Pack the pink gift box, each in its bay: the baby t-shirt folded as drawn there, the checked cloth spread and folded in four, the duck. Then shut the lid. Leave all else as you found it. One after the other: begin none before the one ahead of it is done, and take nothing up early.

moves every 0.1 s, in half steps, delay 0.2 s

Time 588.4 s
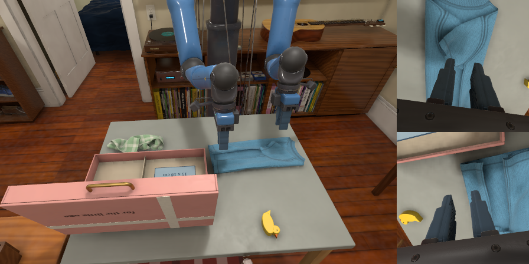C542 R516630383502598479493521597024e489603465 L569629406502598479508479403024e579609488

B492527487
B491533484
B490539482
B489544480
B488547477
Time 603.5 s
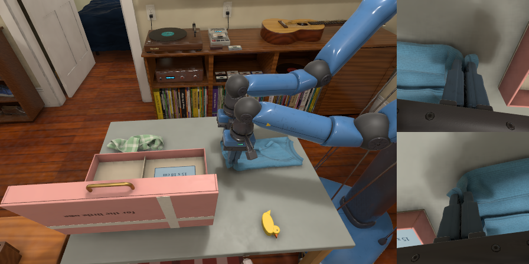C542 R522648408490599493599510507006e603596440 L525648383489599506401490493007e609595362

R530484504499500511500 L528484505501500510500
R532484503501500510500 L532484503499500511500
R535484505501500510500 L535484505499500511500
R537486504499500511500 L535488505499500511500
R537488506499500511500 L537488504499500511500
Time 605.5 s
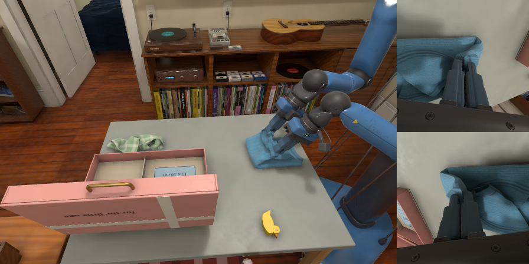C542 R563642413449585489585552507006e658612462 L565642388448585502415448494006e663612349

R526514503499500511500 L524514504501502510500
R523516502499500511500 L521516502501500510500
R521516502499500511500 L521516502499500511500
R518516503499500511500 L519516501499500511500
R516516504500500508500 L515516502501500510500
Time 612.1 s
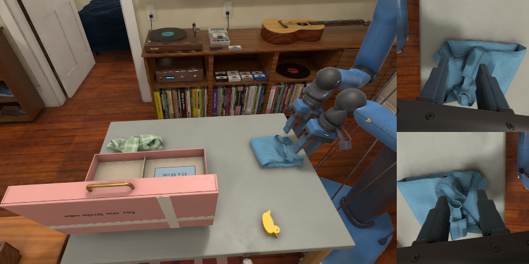C542 R584645416470595491595530507039e664611467 L586645391469595504405470493039e668612345

R500498500501500489500 L500498500501500489500
R500500500502500491500 L500498500502500491500
L500498500501500496500
R500498500499500498500 L500498500499500498500
hold
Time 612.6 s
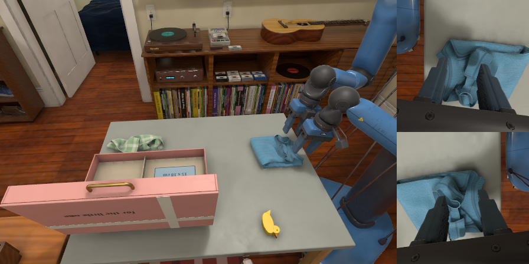C542 R584645416479597492597522507042e660612464 L586645391478597506403479492042e664612348

hold
R492498500501500496460 L492496500501500496460
R483494499502500491460 L483494499500500492460
R476492496501502489460 L477494498501500489460
R474494497501502489468 L473494499501500489500
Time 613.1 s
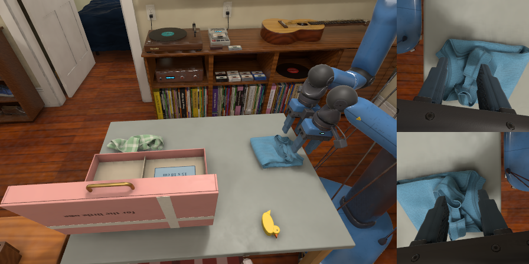C542 R583644416482598492598519508040e658612462 L585644391481598506402481493042e663612349

R474494497501500489500 L473494499501500489462
R475496499501500487500 L475494499501500487500
R472498497501500487500 L473496499501500487500
R468498498501500487500 L470498498501500487500
R466500497501500487500 L466502499501500489500
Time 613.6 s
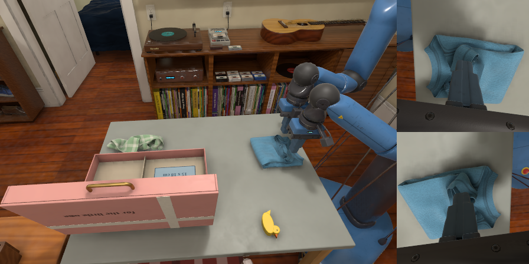C542 R576643415493599493599508507000e648612456 L578643390492599507401493492000e652612354

R464504498501500489500 L462504498500500492500
R463508496500500492500 L463508496500500492500
R466510497500500492500 L466510497502500491500
R473512499502500491500 L475512499502500491500
R483514499502500493500 L485514498500500492500
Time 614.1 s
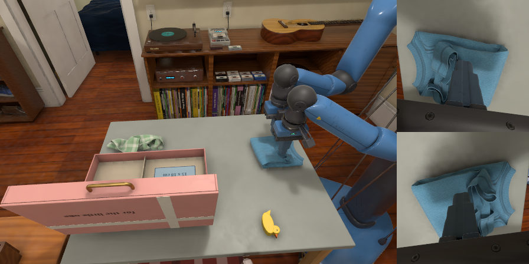C542 R566644414503600493600497507000e635610450 L568644390502600507400502493000e640609358

R492518500500500494500 L494518500500500494500
R498522501 L498520501501500496500
R502524499499500496500 L500524500501500496500
R504524499501500496500 L502524499
R506514500 L506516500
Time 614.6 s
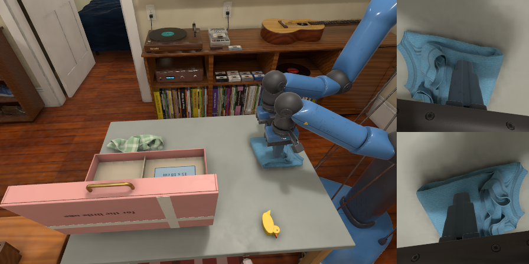C542 R563649414509599494599491507000e629609448 L565649389509599508401509493000e634608359

R511504501 L513506501
R515502502 L515500500
R517502501 L515500502
R516500500 L517500501
R517500501 L517502501499500498500
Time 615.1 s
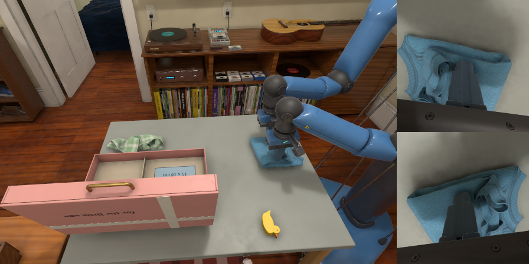C542 R566652414511599494599489507000e631609449 L567652390509599508401510493000e636608359

R517502501 L517502501
R517502501 L519500501
R519500501 L521500500
R521500502 L521502502
R521500502499500502500 L519500503501500502500
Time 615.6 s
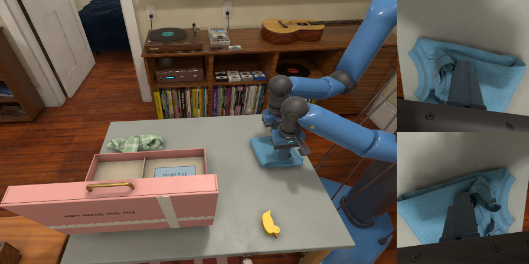C542 R570653414511599494599490507000e635610450 L572653390510599508401511493000e640609358

R519500501499500504500 L519500501499500504500
R519500501 L519500501499500504500
R519500501499500504500 L521500502499500504500
R521500502499500504500 L521500502499500504500
R521500502499500504500 L521500500501500504500
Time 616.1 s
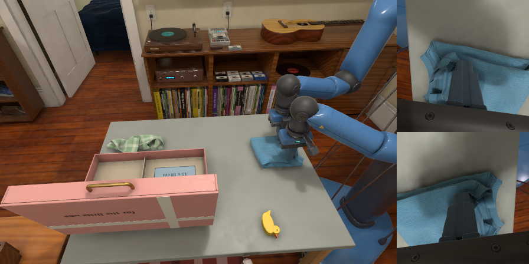C542 R576653415508599494599492507000e641611452 L578653390507599507401508492000e645611357

R521500502501500504500 L521500500501500504500
R521500500501500504500 L521500502499500504500
R523500500 L521500502
R523500502499500502500 L521500502501500502500
R524500504499500504500 L525500501501500504500
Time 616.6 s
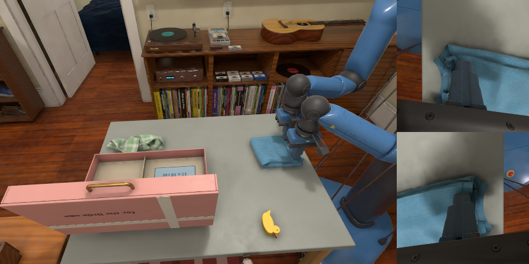C542 R582653415504600494600496507000e647612455 L584653391503600507400504492000e652612354

R523498502 L525498501499500504500
R523498500501500502500 L521498502
R517498501499500502500 L515498502501500502500
R509496502499500502500 L508496500501500502500
R502494499 L502494501
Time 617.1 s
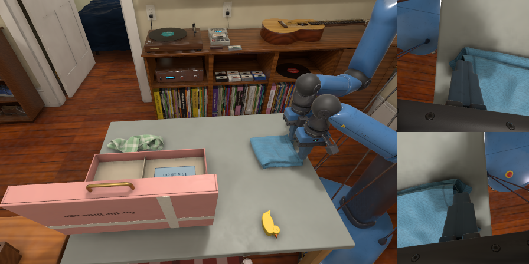C542 R588653416501600494600499507000e653612459 L590653391500600507400501492000e658612352

R500490500 L501490502
R500486500500500500540 L500486500500500500540
R500482500500500500540 L500482500500500500540
R500480500500500500540 L500480500500500500540
R498480499500500500540 L500480500500500500540
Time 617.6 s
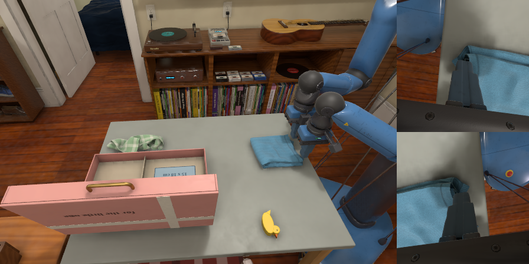C542 R589650416500600493600500507000e655612460 L590650391500600507400500492000e659612351

R498482499500500500532 L500482500500500500529
R500490500
hold
L500500500
R500498500
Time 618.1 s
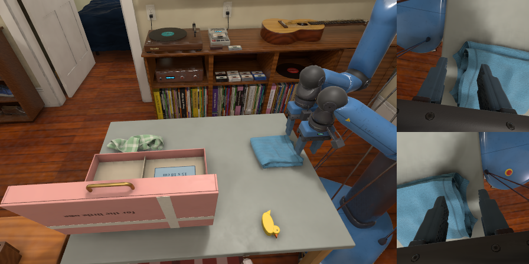C542 R588646416500600493600500507044e653612459 L590646391499600507400500492043e658612352

R498498501 L498500499
R490500501 L491500498
R482502501 L483502499501500502500
R477504500499500502500 L479504500
R475506499499500504497 L477506500501500504497
R477508498499500502500 L479510500
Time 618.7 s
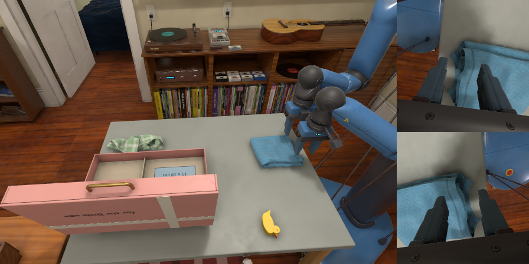C542 R586646416500600493600500507044e652612458 L588646391499600507400499492043e657612352

R479510500499500502500 L483512499501500504500
R484514500499500502500 L485512500
R489516499 L489514499
R492516500 L492516500
R494518500 L494520500
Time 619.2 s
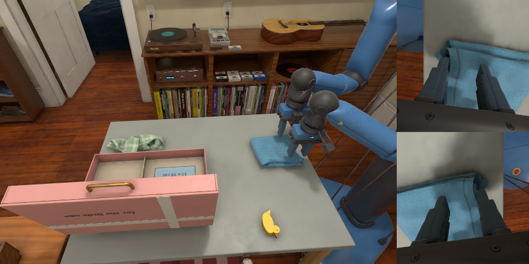C542 R580649416498600492600503507041e650612457 L583649391496600508400497492040e655612353

R496520499 L496520499
R498518501 L498516501
R500510500 L500510500
hold
hold
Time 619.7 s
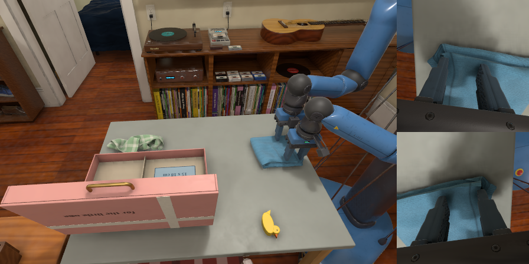C542 R579654416498600492600503507041e650612457 L581654391496600508400497492040e654612353

R500500500
hold
R500504500 L500502500
R500506500 L500504500
R500506500 L500504500
R500506500 L501504502
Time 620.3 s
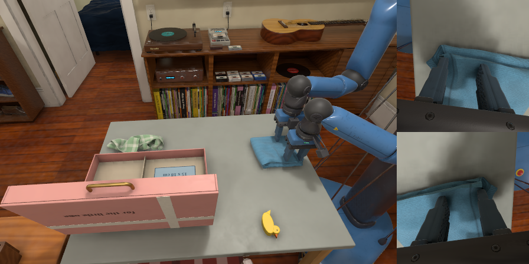C542 R579655416498600492600503507041e650612457 L581655391496600508400497492040e655612353

R500508500
R500508500 L500502500
R500506500 L500502500
R502506499 L500504500
R502506499
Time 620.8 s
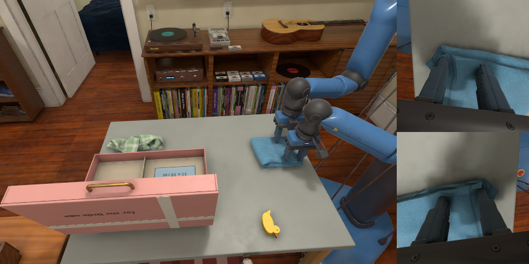C542 R579657415498600492600503507041e650612457 L581656391496600508400497492040e655612353

R500506500 L500504500
hold
R500506500
L498504501
hold
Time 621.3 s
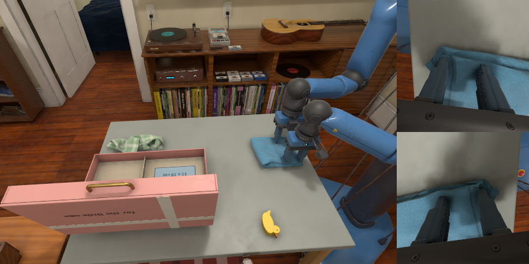C542 R579657415498600492600503507041e650612457 L581657391496600508400497492040e655612353

R500508500 L500504500
L500504500
hold
R500506500 L500504500
L500506500
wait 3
R500508500498500501495 L501506502500502500496
L498506501
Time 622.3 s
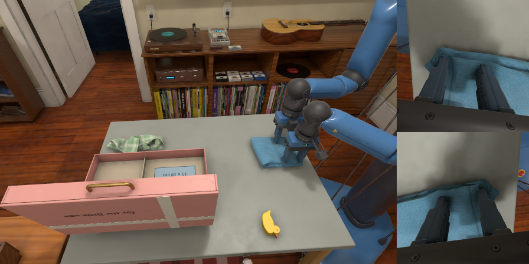C542 R579657415498600492600503507041e650612457 L581657391496600508400496492040e655612353

L498504501500500500496
L498506501
L500506500500500500497
L500506500
hold
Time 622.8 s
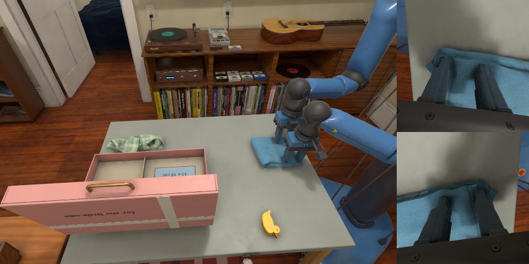C542 R579658415497600491600504507036e650612457 L581657391495600508400496493037e655612353

L500506500499500498509
R500508500500498500496 L500506500499500498497
R498508499
R498508499500500500496 L498508501
hold
R498506501500500500497 L499506498
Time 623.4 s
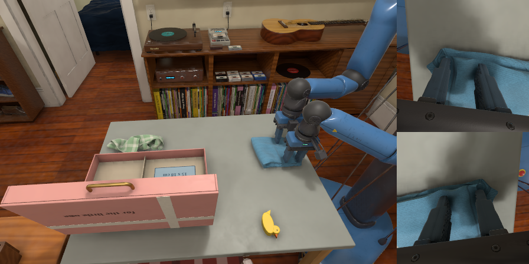C542 R579658415497600491600504508036e650612457 L581658391496600508400496493036e655612353

R500508500
hold
hold
R500508500499500498497 L500506500500500500496
R498508501 L498506501
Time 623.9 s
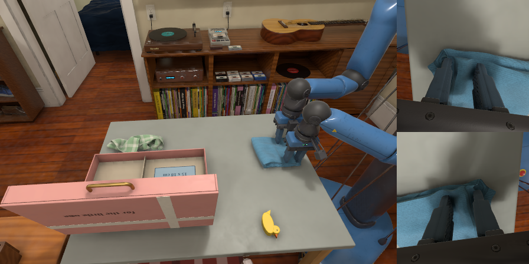C542 R579658415497600491600504507030e650612457 L581658391496600508400496493031e655612353

hold
L498508499
L498506499500500500497
hold
R498508501500500500495 L500508500499500498497
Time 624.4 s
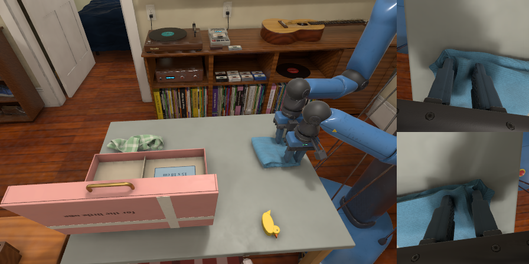C542 R579658415497600491600503507028e650612457 L581658391496600508400496493028e655612353

hold
L498506499
hold
hold
hold
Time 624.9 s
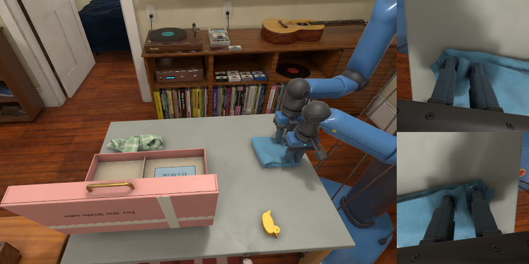C542 R578658415497600491600503507023e650612457 L581658391496600508400497493023e654612353

R498508501500500500495 L498506501500500500495
R496508501
hold
hold
R498508499500500500494 L498506499500500500495
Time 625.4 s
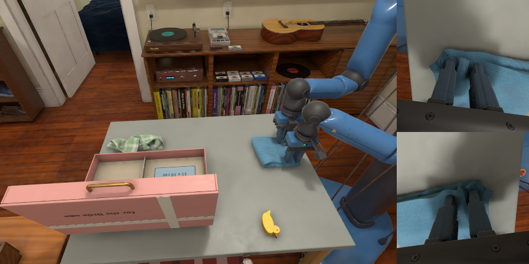C542 R578658415497600491600504507019e650612457 L581658391496600508400496493018e654612353

hold
R496508501500500500495 L496508499500500500496
hold
R496508499 L496506499500500500497
hold
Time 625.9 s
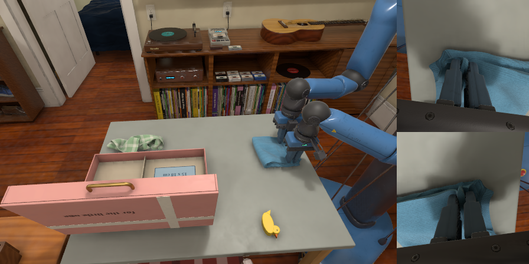C542 R578657415497600491600504507011e650612457 L580658391496600508400496493011e654612353

R498508501500500500497 L498506501500500500497
R498508501 L498506501
R496508501 L498506499
L496506499
hold
L496506499499500498490
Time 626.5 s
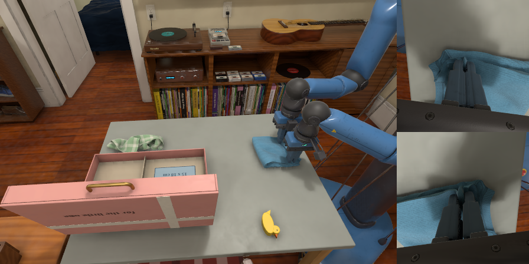C542 R578657415497600491600504507009e649612457 L580658391495600508400496493004e654612353

hold
hold
L498508501
hold
L498506499
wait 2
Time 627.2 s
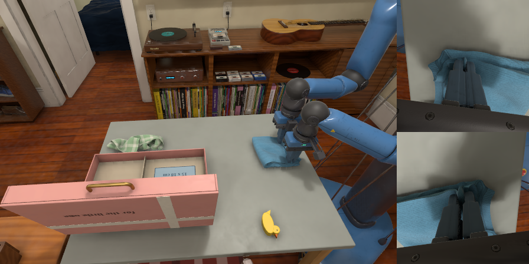C542 R578657415497600491600504507009e649612457 L580658391496600508400497493003e654612354

hold
hold
hold
hold
L498508501
hold
L498506499
hold
hold
hold
hold
hold
L498508501
hold
hold
L498506499
hold
hold
hold
hold
hold
L498508501
hold
L498506501
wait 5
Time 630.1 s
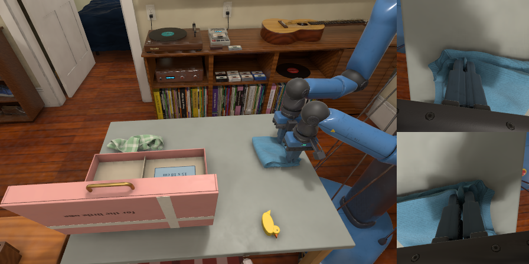C542 R578657415497600491600504507009e649612457 L580658391496600508400497493003e654612354

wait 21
R496502501 L498502499500500500510
R496498501502500499509 L498498499500500500513
R498494499 L498494501501500502500
R499490498500500500520 L498490501501500502517
R502486499499500502500 L502486499501500502500
R502484501499500504510 L502484501501500504510
R504486501500500506500 L504486501500500506500
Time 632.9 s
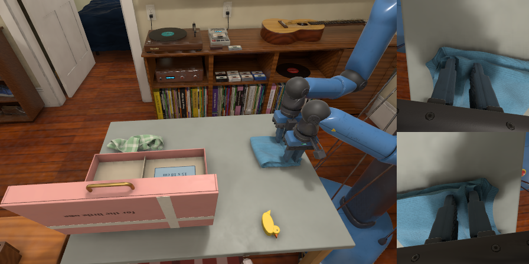C542 R577656415497600492600503507026e649612456 L580656391495600508400496493026e654612353

R506492500500500506504 L506490500499500504504
R507496502502500506500 L506494498497500505500
R509498504502500506504 L508498498498500507504
R511498503500500506500 L510498497498500507500
R514498504500500506503 L513498494498500507503
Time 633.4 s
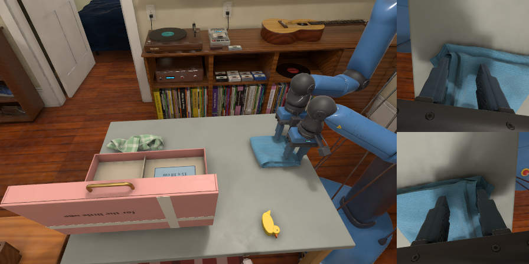C542 R579653415492599492599508507040e652612458 L581653391491599508401492493040e656612352

R514500504502500506500 L513500496500500506500
R511500503502500506500 L512500497499500504500
R507500502 L507500496499500502500
hold
hold
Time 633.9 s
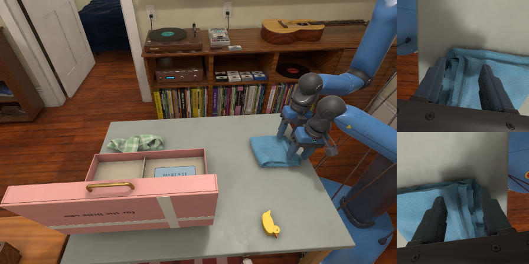C542 R582653416486599492599514507047e657612461 L584653390485599506401486493047e661612350

hold
R500504500 L499504502
R498508499500500500497 L497506505500500500497
R498510499498500501500 L497508505
R497508497 L495510504
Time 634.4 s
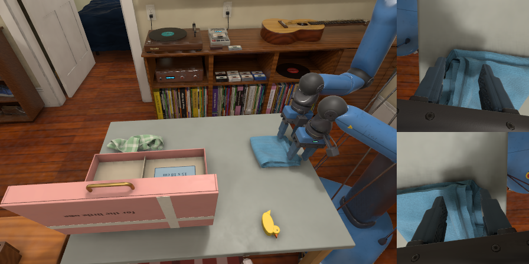C542 R582653417486599492599514507047e657612461 L584653390485599506401485493047e662612350

R497510497 L495510504501500502497
R497510497 L497510503
R498508499 L497508503
R498508499499500502500 L497506503502500499500
L499504502502500499497
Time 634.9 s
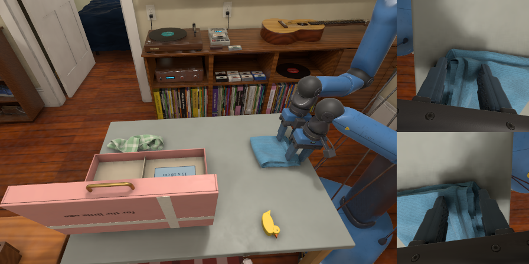C542 R581656416486599492599515507044e657612461 L583656391484599506401484493044e661612350

R500502500500500500497 L501502502500500500508
hold
hold
hold
hold
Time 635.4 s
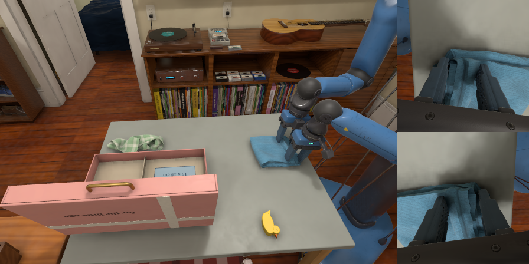C542 R581657416485598491599515507044e657612461 L583657392484599507401485493041e661612350

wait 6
L500502500
R500504500 L498504501
R500506500 L498506501
R500506500 L498506501
R498504499 L500508500
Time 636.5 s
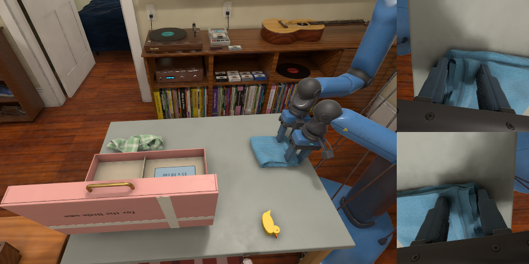C542 R581657416485599491599515507041e657612461 L582657392484599507401485493042e661612350

R498504499 L500508500
R500506500 L500508500
hold
hold
hold
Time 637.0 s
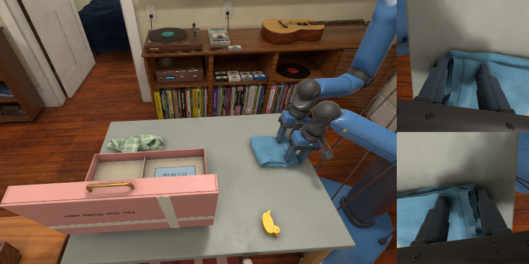C542 R581658416485599491599515507041e657612461 L582658392484598507401484493041e661612350

R498508501
hold
R500506500 L498508501
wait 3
R498508499
hold
hold
R500506500
hold
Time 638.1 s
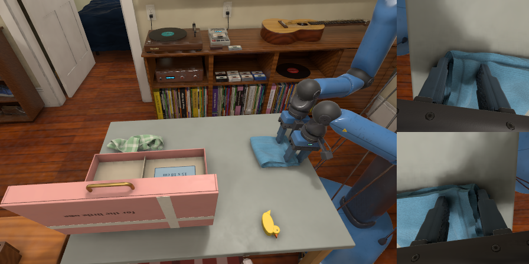C542 R581658416485599491599515507041e657612461 L582658392484599507401485493041e661612350

hold
R498506501500500500496 L500508500501500502496
R498508499499500502500 L498508501
R496508499499500504490 L496508499499500504490
R494506500500500506500 L494508500500500506500
R494508500498500507490 L494508500500500506490
R494506500498500509497 L494506500498500507496
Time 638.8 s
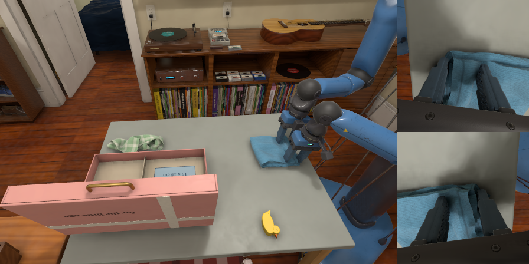C542 R580658416484598491598517507042e657612461 L582658392483598507402483493042e661612350

R494506500500500508492 L494506500498500509492
R492508500501500510500 L493508498499500511500
R492508500499500511490 L493508498499500511490
R494508500499500513500 L494506500499500513500
R494508500500500515500 L494506500499500513496
